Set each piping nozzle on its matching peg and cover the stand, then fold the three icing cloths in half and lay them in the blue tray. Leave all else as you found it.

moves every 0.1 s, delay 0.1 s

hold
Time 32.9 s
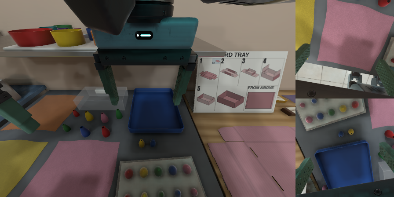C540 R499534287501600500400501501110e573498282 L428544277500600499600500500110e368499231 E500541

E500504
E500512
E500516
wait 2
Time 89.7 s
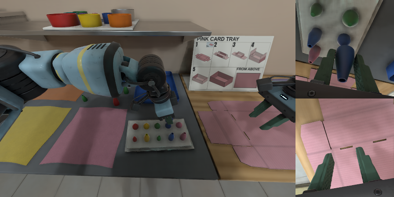C544 R593573296499600500502500600038e641532237 L522584305535594501496500600031e425528298 E502544

hold
L500500500
L500501499
L500503498
L500505498
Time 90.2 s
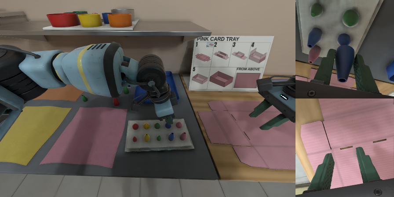C544 R593573296499600500502500600038e641532237 L522584305535594501496501600031e425528298 E502544

L500505498
L500505499
L500505500
L500505499
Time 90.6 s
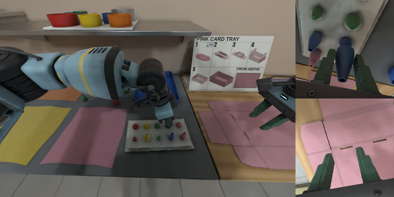C544 R593573296499600500502500600038e641532237 L522586304535594501496501600031e425530298 E502544

L500505499
L500506500
L500506500
L500506500
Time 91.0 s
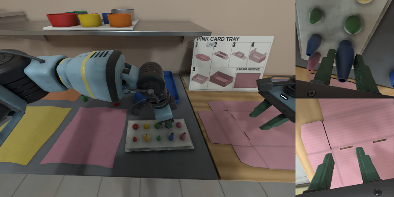C544 R593573296499600500502500600038e641532237 L522589304535594501496501600031e425531298 E502544

L500505500
L500506500
L500506500501500501500
L500506500
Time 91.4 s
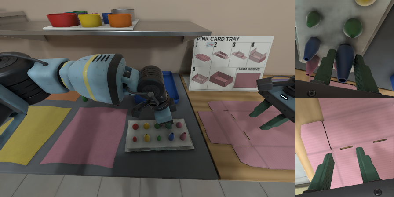C544 R593573296499600500502500600038e641532237 L522591304535594501496500600031e425532299 E502544

L500504501500500500500
hold
L500500500
hold
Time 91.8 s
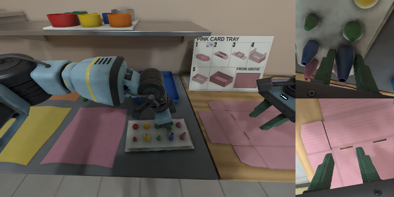C544 R593573296499600500502500600038e641532237 L522592304534594501496500600031e425533299 E502544

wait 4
L499500501500500500512
hold
hold
hold
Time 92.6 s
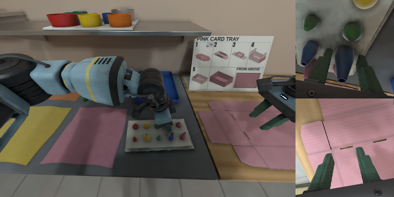C544 R593573296499600500502500600038e641532237 L522592304534594501496500600043e425533299 E502544

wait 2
L500490499
L500480499
L499472500
L498471501
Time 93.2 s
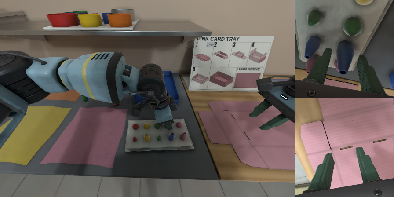C544 R593573296499600500502500600038e641532237 L521587304534594501496500600043e425529298 E502544

L496478502500495500500
L493489504500490500500
L489495506500487500500
L486496508500485500500
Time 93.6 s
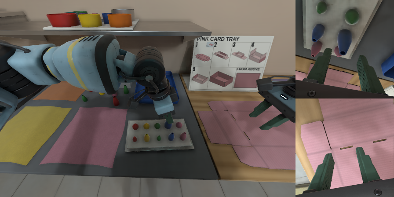C544 R593574296499600500502500600038e641532237 L519578305534594505486500599043e422525297 E502544

L482496510500485500500
L479497511499485500500
L477498512499485500500e483494494
L475498513500485500500e482493493
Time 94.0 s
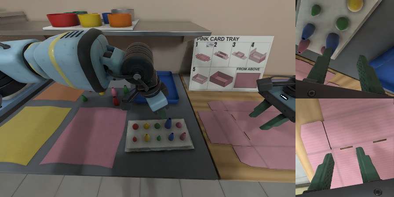C544 R593573296499600500502500600038e641532237 L511577310532594512463500593043e415522294 E502544

L474499514501485500500e481496493
L473499514500485500500e480496492
L473499514500485500500
L473499514500485501500
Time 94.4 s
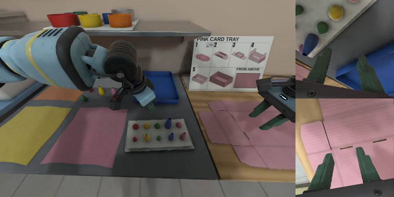C544 R593574296499600500502500600038e641532237 L499576316528594520443500582043e406521291 E502544

L475500513500485501500
L477500512500485500500
L477501511500485500500
L477502511500485500500
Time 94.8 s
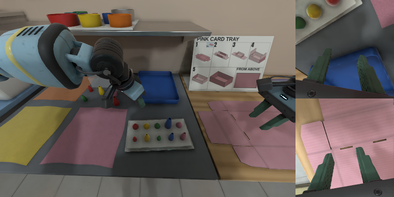C544 R593574296499600500502500600038e641532237 L488576322523594526425500566043e400520288 E502544

L477503511500485500500
L478504511500485500500
L478505511500485500500e492500495
L477506511500485500500e493499495
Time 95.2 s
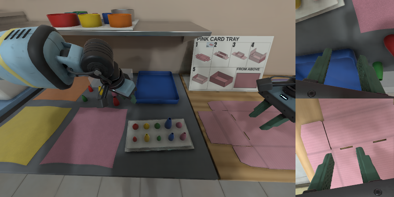C544 R593574296499600500502500600038e641532237 L478578327516594530412500547043e395521285 E502544

L477507511500485500500e492500495
L477508511500485500500
L477509510499485500500
L478510510499485500500
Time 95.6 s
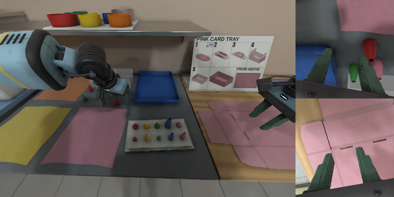C544 R593574296499600500502500600038e641532237 L468581332509594533403500526043e391522283 E502544

L480509510500486500500
L483508508500488500500
L486506506500491501500
L490504504500494501500
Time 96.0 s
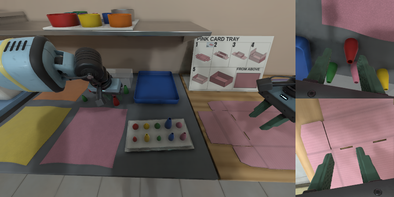C544 R593574296499600500502500600038e641532237 L460585336502594534400500506043e389524283 E502544

hold
hold
hold
L500503501500500500503
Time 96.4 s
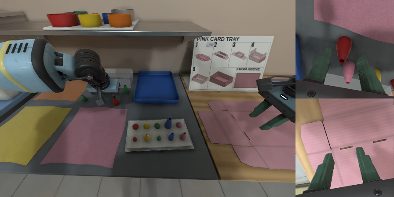C544 R593574296499600500502500600038e641532237 L458585336500594534400500502043e389524283 E502544

L500506503
L500509504
L500511504
L499513505
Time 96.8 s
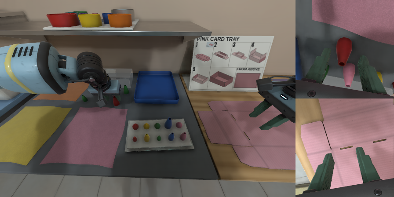C544 R593574296499600500502500600038e641532237 L458589338500594534400500502046e389526283 E502544

L499513505
L499513505
L500511504e502503502
L500508503e501501501
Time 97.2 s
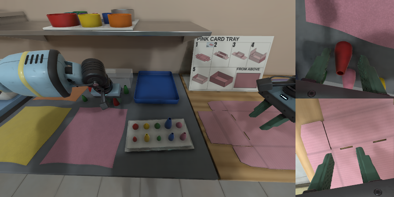C544 R593573296499600500502500600038e641532237 L458595340500594534400500502046e390528284 E502544

L500504503e501501501
L500503501
hold
hold
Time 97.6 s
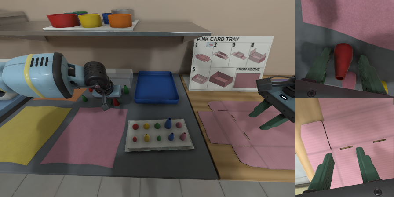C544 R593574296499600500502500600038e641532237 L458596340501594534400500502046e391529285 E502544

hold
L500499500500500500495
hold
L500500500500500500495
hold
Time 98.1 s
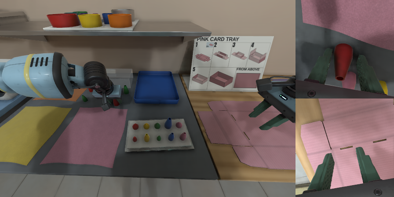C544 R593574296499600500502500600038e641532237 L458596340501594534400500502037e390529285 E502544

L500500500500500500495
hold
L500500500500500500495
hold
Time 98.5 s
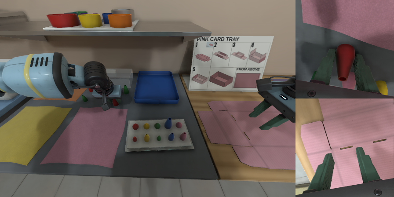C544 R593574296499600500502500600038e641532237 L458596340501594534400500502032e390529285 E502544

hold
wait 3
L500492498
L499483496
L499475493
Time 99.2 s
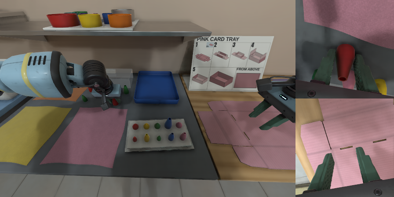C544 R593574296499600500502500600038e641532237 L458593340501594534400500502031e390528284 E502544

L500473492500501500500
L501481491500505500500
L502491490500509500500
L504496491500512500500e493497494
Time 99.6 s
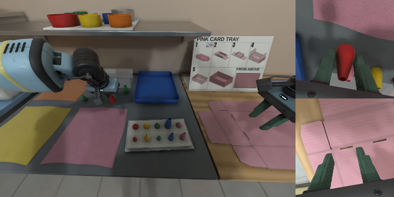C544 R593574296499600500502500600038e641532237 L458584336503594534400500510031e387525282 E502544

L506497491500514500500e495496495
L508497490500515500500
L510497490500515500500
L511499491500515500500
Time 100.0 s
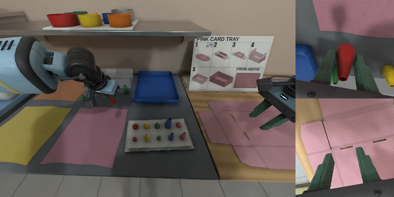C544 R593574296499600500502500600038e641532237 L461583331510594533405500531031e386524280 E502544

L512499491500515500500
L512499491500514500500
L512499490500514500500
L512499490500514500500
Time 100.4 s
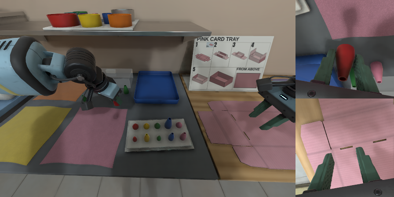C544 R593574296499600500502500600038e641532237 L467582327517594529414500552031e386524280 E502544

L513499490500515500500
L512500490500515500500
L511500490500514500500
L510500490500514500500e502499501
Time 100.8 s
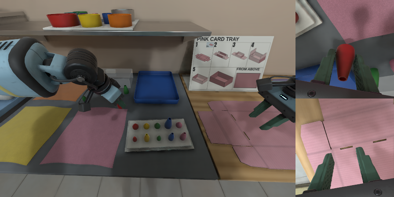C544 R593574296499600500502500600038e641532237 L472582323523594525428499570031e386525281 E502544

L509500490500515500500e500499500
L508500491500515500500e501501501
L508500491500514500500
L508500491500514500500
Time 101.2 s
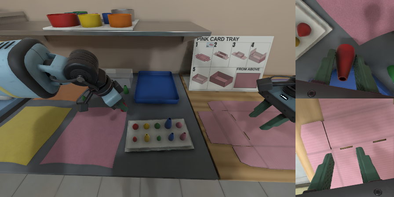C544 R593574296499600500502500600038e641532237 L476582318528594519446499584031e387525281 E502544

L507500491500515500500
L507500491500515500500
L507500490499514500500
L508500490500514500500
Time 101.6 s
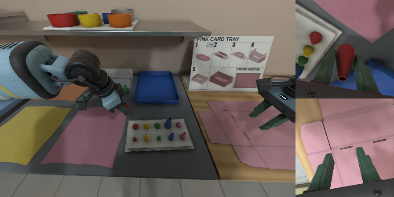C544 R593574296499600500502500600038e641532237 L479582314532594512466500594031e388527282 E502544

L509500489500515500500
L510500487500515500500
L510500487500514500500e507498504
L511501486500511500500
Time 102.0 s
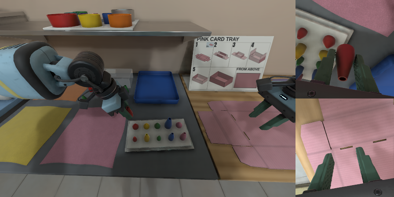C544 R593574296499600500502500600038e641532237 L483582309533594504488500599031e390527284 E502544

L511501487500508500500
L509503488500505500500
L507504490
L504503494
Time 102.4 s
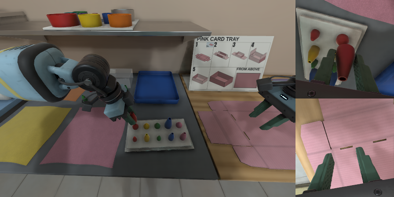C544 R593574296499600500502500600038e641532237 L487583303534594502496500600031e392527286 E502544

hold
hold
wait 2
L501502500
L501504500
